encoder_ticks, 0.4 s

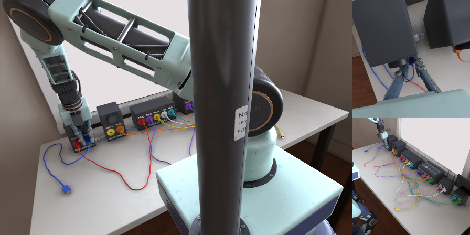R joints -57 57 -40 87 42 36 4, 581 293 843, 26 0 -97, -1 -100 0, 19. Torso joints 365. Base. Camera -217 245 1303, 79 -36 -50, -46 -88 -10
1397,2702,1597,3040,2527,2463,2099,19,365,0,0,2048

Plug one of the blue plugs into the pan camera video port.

1396,2702,1598,3040,2527,2462,2100,34,365,0,0,2048
